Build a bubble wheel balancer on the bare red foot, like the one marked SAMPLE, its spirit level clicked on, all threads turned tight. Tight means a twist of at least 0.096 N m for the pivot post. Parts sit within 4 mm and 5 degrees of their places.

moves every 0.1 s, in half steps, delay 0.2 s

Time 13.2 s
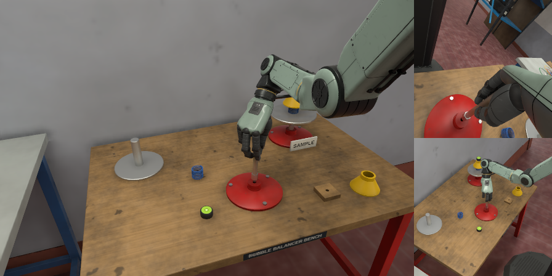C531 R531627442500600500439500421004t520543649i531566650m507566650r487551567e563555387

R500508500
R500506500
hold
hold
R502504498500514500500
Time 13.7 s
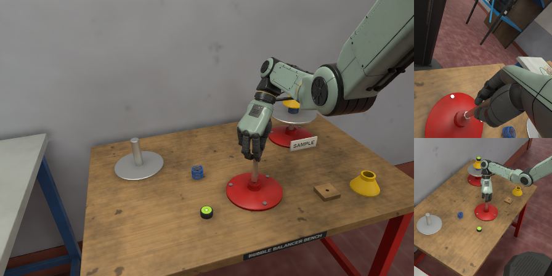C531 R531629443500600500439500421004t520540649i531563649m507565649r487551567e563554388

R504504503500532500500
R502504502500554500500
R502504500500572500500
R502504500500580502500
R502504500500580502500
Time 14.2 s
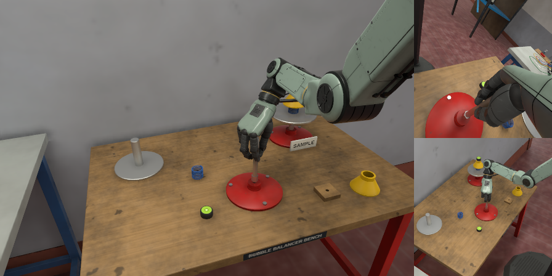C531 R531629443500600501422501437004t520541649i531564650m507566650r487551567e566558383

R502504500500580500500
R500504500502580500500
R502504500502580500500
R502504500500580500500
R502504500500574500500
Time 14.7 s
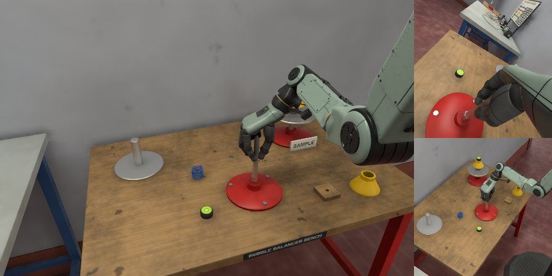C531 R531629443500600500400500507004t520542649i531564650m507566650r487551567e571568361

R502502500502568498500
R502502500502564498500t501517494m500492495
R502504500502560500500
R502502498502556500500
R502502500500554498500
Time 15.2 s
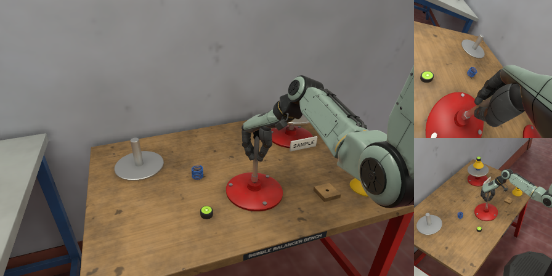C531 R531629443500600500427500568004t520542649i531564650m507566650r487551567e572572342

R502502500500552498500
R502502500502552500500
R502502500502550500500
R504502501500550498500
R504502501500552498500
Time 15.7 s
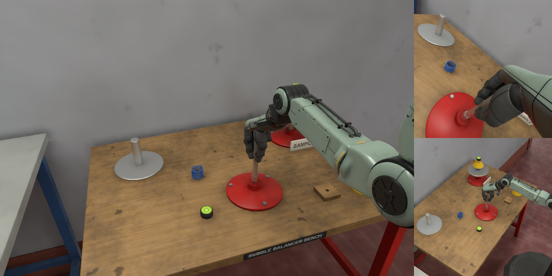C531 R531629443500600500470500595004t520542649i531564650m508567649r487551567e573572335

R502502500500554500500
R502502500498556500500
R504502501498556498500
R502502498498562498500
R502502498498568500500
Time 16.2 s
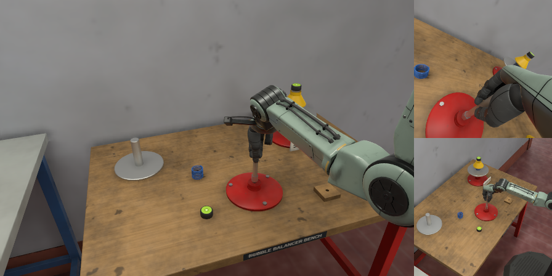C531 R531629443500600500520500598004t520542649i531564650m508567649r487551567e571572337

R504502499498572500500
R504502499498576500500
R502502498498578498500
R502502498498580498500
R502502498498580500500
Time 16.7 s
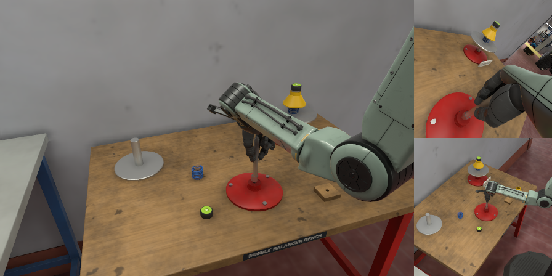C531 R531629443499600501576500565004t520542649i531564650m508566649r487551567e561570349

R502502498496578501500
R502500498496568499500
R502500498498552500500
R502500498498532500500
hold
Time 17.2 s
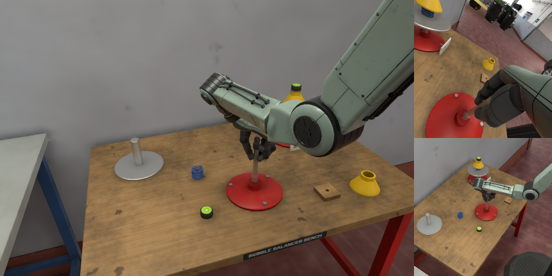C531 R531629444500600500600500498004t520541649i531564649m508566649r487551567e548561369

hold
R502500498500500502500t502516495m500492497
R502502498t501508498i499496499m500496499
R502502498500498502500t500501500i500501500m500500499
Rt500500499m500501500
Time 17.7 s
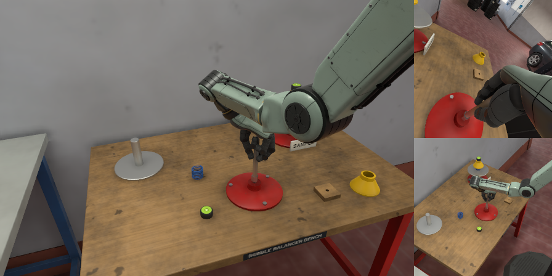C531 R532629444500600500599500483004t519541649i531564649m508566649r487551567e546559373

R500502498500496500500t500500499m500501500
R498502498500490500500i500501500m500502500
R498502500500484502500t499500500i500502500m500502500
R498502500500468502500t499496500i500506500m500506500r500499501
R498500500500450500500t499493500i500513500m500508501r500498506
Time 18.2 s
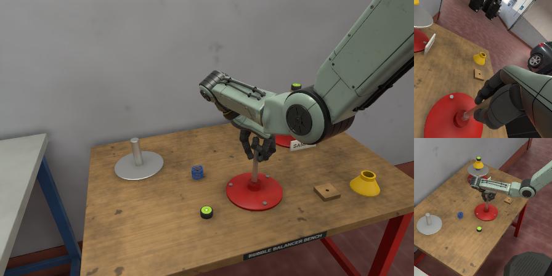C531 R532629443501600500599499486009t520538649i531565650m508567649r487551567e547559372

R498500500502436500500t500495500i500511500m500507501r500497508
R500500500502428502500t500499500i500505500r500498508
R500500500500424500500t501502500m500502500r500500506
R498500502502422500500
R498500502502422502500r500500502
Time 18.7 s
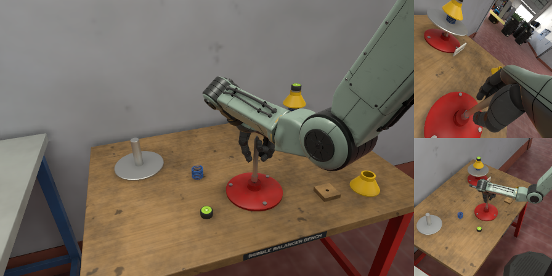C531 R532630443500600499594500534025t519533649i531578650m508576650r487548575e554566359

R500500500502424502500t500501500
R500498500502426500500r500500501
R500498500504430501500
R500498500504436503500
R498498500502440502500
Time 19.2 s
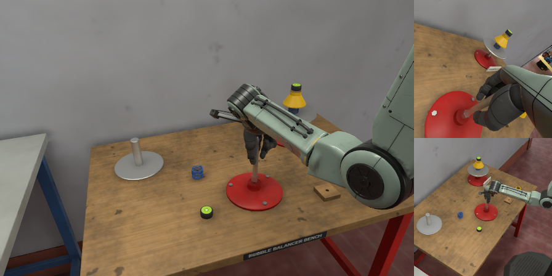C531 R532630443501600498549501587023t520535649i531577650m508577650r487548579e566571343

R498498502502442502500
R500498502502446502500
R502500500502448502500
R500498502502450502500
R500498502502450500500
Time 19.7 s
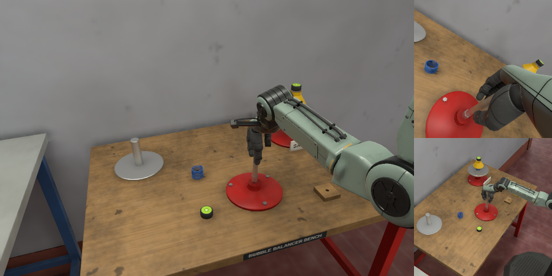C531 R532630443501600499494501600023t520535649i531577650m508577650r487549580e572572335

R500498502502450500500
R500498502500450502500
R500498502500448502500
R500500500500446500500
R500500500500442500500
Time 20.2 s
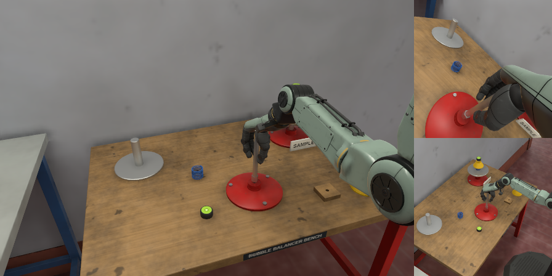C531 R531629443501600500448500586023t520535649i531577650m508577650r487549580e573572337

R500500500498438500500
R502500500498436500500
R502500500498430500500
R500500502498426500500
R500500502498426500500
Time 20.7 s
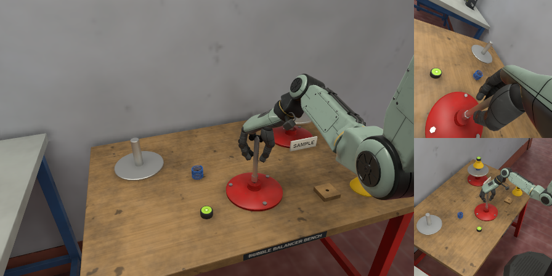C531 R531629443501600501410500544023t520535649i531577650m508577650r487549580e572571349

R500500500498426500500
R500498500498424500500
R500498500498424500500
R500500500498424500500
R500500500498424498500
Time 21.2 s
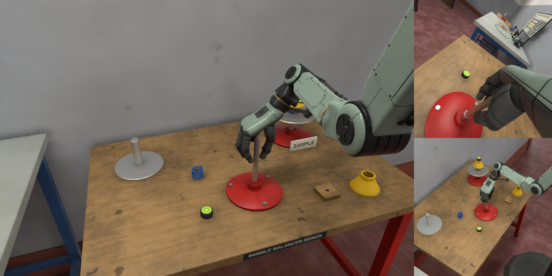C531 R531630443500600502403500475023t520535649i531577650m508577650r487549580e570564370

R500500500498424498500
R500498498498424498500
R500498500499424496500
R500498500499428496500
R500498500500442498500
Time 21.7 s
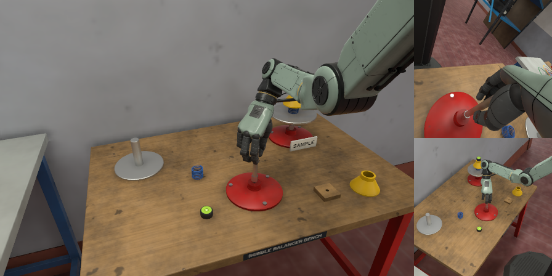C531 R531630443498600501445500417023t520535649i531577650m508577650r487549580e562553389

R500500498500458498500
R500500498500476498500
hold
hold
Ri500501500
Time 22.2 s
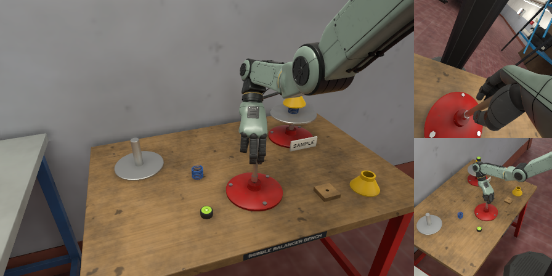C531 R531630443498600500489500401023t520535649i531577650m508577650r487549580e554546396

Rt500504500i500497500m500496500
Rt500505500i500496500m500495500
Rt500505500m500495500
Rt500504500i499496500m500495500
Rt500499500i499496500m500495500
Ri500496501m500495500
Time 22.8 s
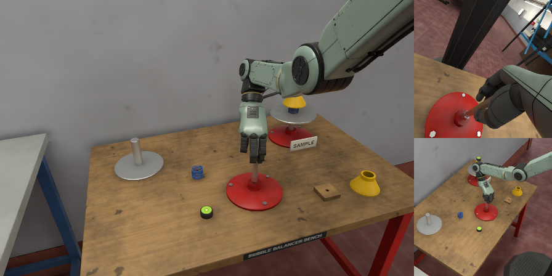C531 R531629443499600500489500401016t520539649i531574650m508573650r487549580e554546396

Ri500496501m500495500
Ri500495500m500497500
Ri500493499m500500499
Rt500505499i500497499m500497499
Rt501510498i499496498m500495498r500500497
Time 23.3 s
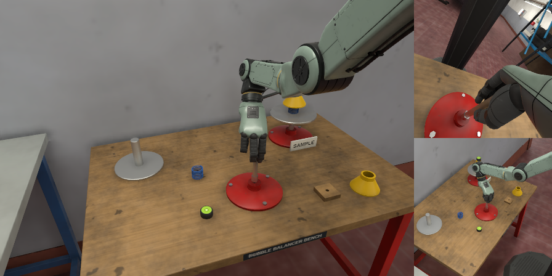C531 R531629443499600500489500401010t520538649i531568651m508566651r487549580e554546396

Rt501514496i498495497m499493497r500500496
R500500502500510500500
R500500500500526500500i499493498m499492497r500500497
R500498500500544500500m500493497r500500497
R502498500500564500500r500500497
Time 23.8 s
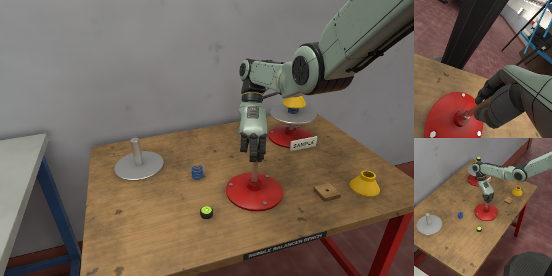C531 R531630443499600500488500401006t520540648i531566650m508566650r487549576e555546396

R502500500500574500500t501513496i498493497r500501497
R502500500500578500500t501514496i498492497m500492496r500501497
R502500498500578502500t501516495m499491496r500501497
R502500498502578502500t502517495i497491497r500501497
R502500498502578500500
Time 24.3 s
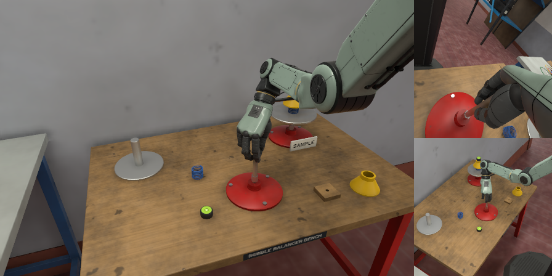C531 R531630443500600500433500426005t519541648i531565650m508565650r487550571e564555387

R500500498500578500500m500491495r500501498
R500500500500578500500
R502500500502578500500
R502500498502578500500
R502500498502578500500
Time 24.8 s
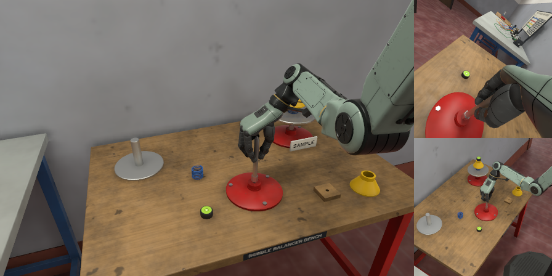C531 R531630443500600500400500490005t520541648i530565650m508565650r487551568e570566367

R500500498502576500500
R500500498502570500500
R500500498500564500500
R500500498500558498500
R500500498500556498500
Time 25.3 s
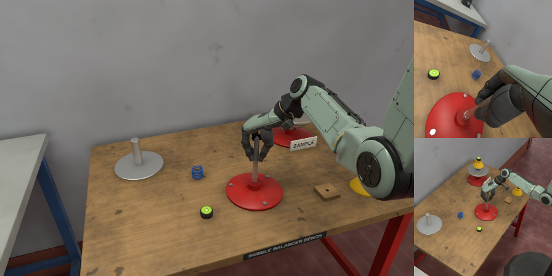C531 R531630443500600500419500558005t520541648i530566650m508565650r487551567e572571345

R500500498502554498500
R500498498502552498500
R500498498500550500500
R500500498500550500500
R500498498500550498500
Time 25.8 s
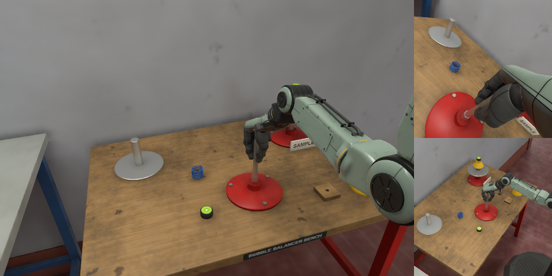C531 R531630443500600500460500592005t520541648i530566650m508565650r487551567e573572335

R500498498500552498500
R500500498500554498500
R500498498500556500500
R500498498500558500500
R500500500498562498500
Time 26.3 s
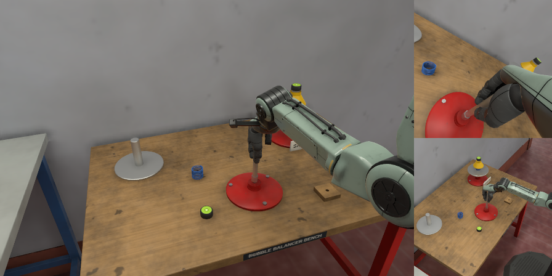C531 R531630443500600500508500600005t520541648i530566650m508565650r487551567e572572336

R500500500498566498500t500516495i498490496m499490495r500501500
R500498498498570500500
R500498500498574500500
R500498500498578500500
R500498498498578500500
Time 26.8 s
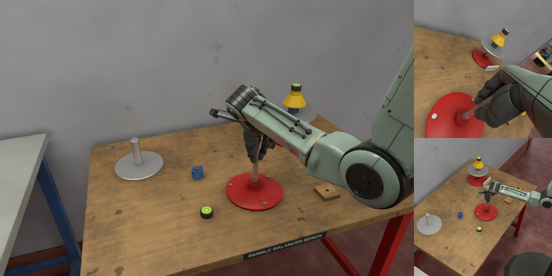C531 R531630443500600500564500577005t520541648i531565650m508565650r487552567e564571346

R500498500498576500500
R500498500498576500500
R500498500498570500500
R500498500498556500500
R500498500498536500500
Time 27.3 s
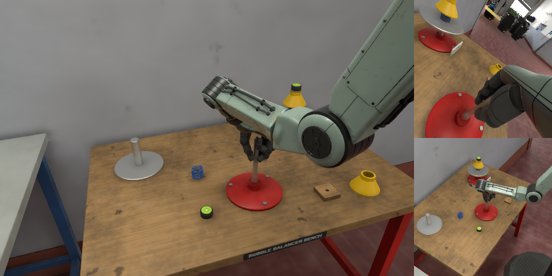C531 R531630443500600500599500513005t519541649i531565650m508565650r487552567e551564364

R500498498498516500500
Rt501514496i498493497m499491496
Rt501512496m500492496
Rt501514496
Rt500508498i499496499m500496498
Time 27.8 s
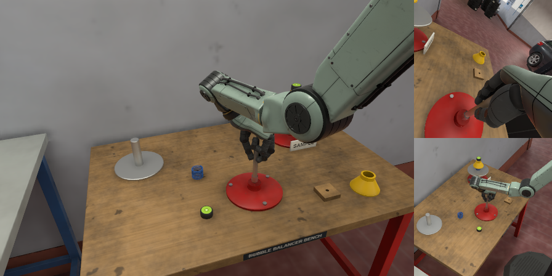C531 R531630443500600499599500483005t519541649i531565650m508565650r487552567e546559373

R500498500t500501500i500499500m499500500
R500498500502498500500t499500500i500501500m499500500
Rt499500500m500501500
R500498500500496500500t500499500
R500500500500490500500i500501500m500501500
R498500500500480500500t500496499i500504499m500505499
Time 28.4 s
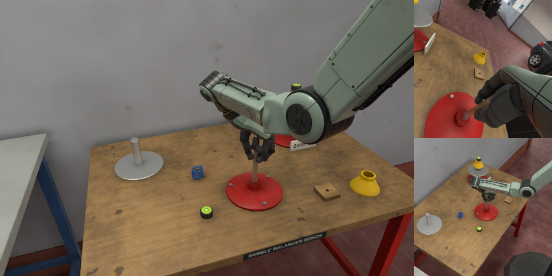C531 R532630443500600500599500484008t519539649i531567650m508566650r487552567e547559373

R498500500500462500500t500493499i500512500m500512499r500498505
R500500500500446500500t500495500i499512499m500514499r500497508
R502500498500434500500t500498500i500506500m500507500r500497508
R502500498500426500500t500502500i500499500m500500501r500499506
R500500498502424500500i500498501r500500504
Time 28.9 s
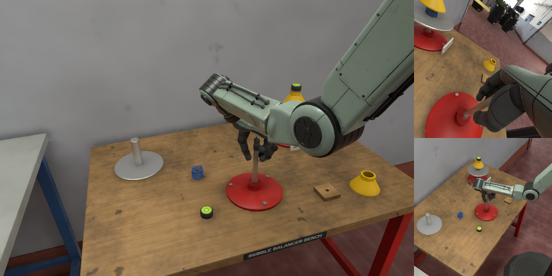C531 R531630443500600499599500513025t519533648i531578650m508577649r487550572e550563365

R500500500502424500500i500499500r500500503
R500500500502424500500
R500500500502426502500
R500502498502430502500
R500500498502432502500
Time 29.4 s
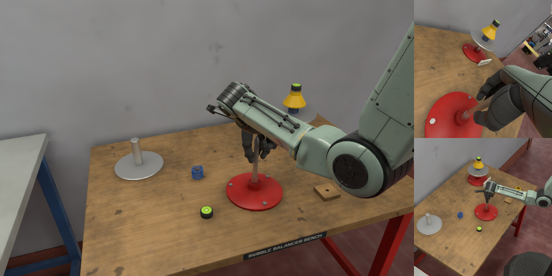C531 R531629443501600499566500575023t519535648i531577650m508577650r487548579e563570347

R502500500502438502500
R502500500502444500500
R500500500502446500500
R500500500502448502500
R500500500500450502500
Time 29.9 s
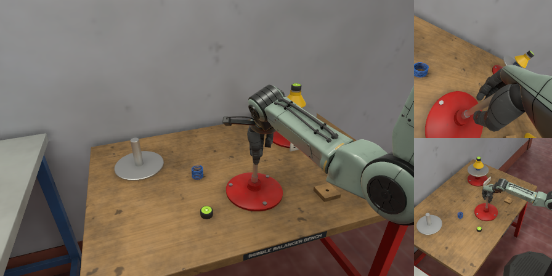C531 R531629443501600499510500599023t519535648i531577650m508577650r487548579e571572336

R500500500500450502500
R502500502500450502500
R502500502500452502500
R500500500500450500500
R500500500500446500500
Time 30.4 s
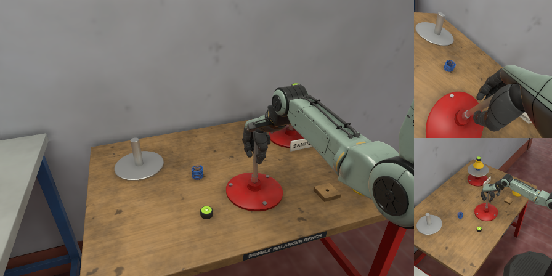C531 R531629443501600500462500593023t519535648i531577650m508577650r487548579e573572335

R502500500500444502500
R502500500500442502500
R500502500498438500500
R500500500498432500500
R500500500498428500500
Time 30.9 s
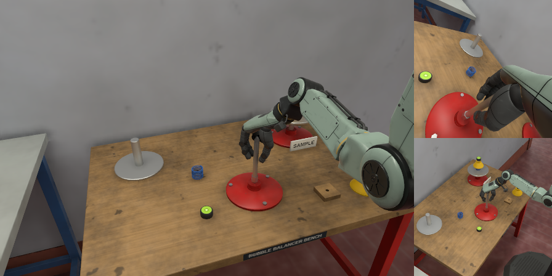C531 R531629443500600501421500561023t519535648i531577650m508577650r487548579e572572343

R502500500498426500500
R500500500498424500500
R500500500498426500500
R500500500498426500500
R500498500498424498500
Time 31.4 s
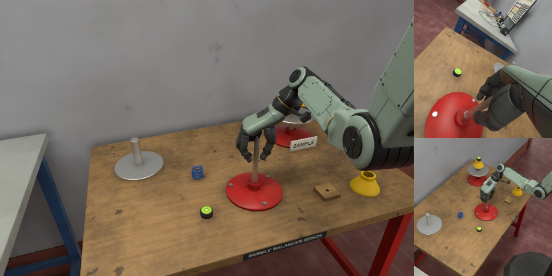C531 R531630443500600501400500497023t519535648i531577650m508577650r487548579e571567363

R500498500498424498500
R500500500498424498500
R500500500498424498500
R500498500498424498500
R500498500498424498500
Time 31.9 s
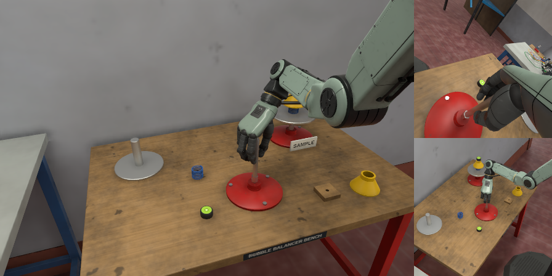C531 R531630443499600501427500432023t519535648i531577650m508577650r487548579e565557384

R500498498498432498500
R500498498499446496500
R500500500501466496500
R500500500500486498500
hold
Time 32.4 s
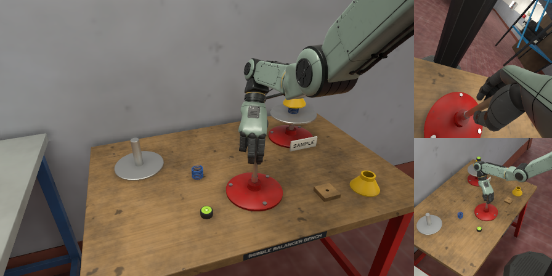C531 R531630443499600500483500402023t519535648i531577650m508577650r487548579e555546396

hold
hold
Rt500502500i500497500m500496500
Rt500504500i500496500m500495500
Ri500496500m500494499
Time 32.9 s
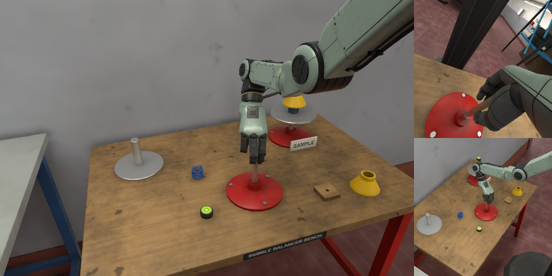C531 R531630443499600500489500401023t519535648i531577650m508577650r487548579e554545397

Rt500504500i500495500m500494499
Rt500504500i500495500m500495500
Rt500499500i500495500m500496500
Ri500495500m500496500
Ri500495500m501500500
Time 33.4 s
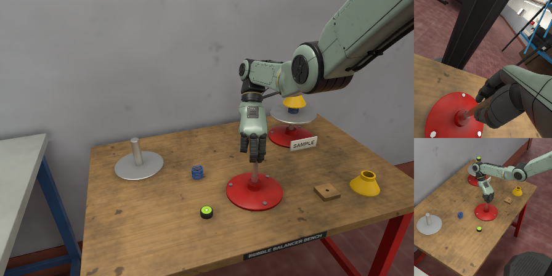C531 R531629443500600500489500401010t519540649i531570650m508568650r487548579e554545397

Ri500495500
Rt500504499i499498499m500498499
Rt501510498i499496498m499495498r500500498
Rt501513496i498495497m499493497r500500496
R500498500500508500500t501512497
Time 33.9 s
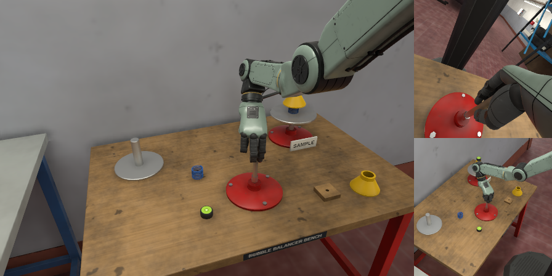C531 R531630443500600500489500401008t519539648i531566650m508567650r487548579e554546397

R500498500500522500500i499494498r500500496
R500498500500542500500r500500497
R500500500500562500500r500500497
R500500498500574500500t501511497i498493498m500494498r500501497
R500500498502578502500t501513496i498492497m500493497r500501497
